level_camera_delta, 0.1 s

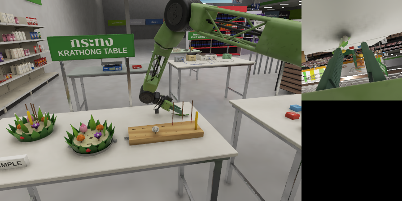R 171 464 991, 84 54 10, -12 0 99, 38. Base. Camera 490, -1 36 93, 100 3 0

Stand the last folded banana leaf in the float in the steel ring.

R501506495500500500499 B500500500
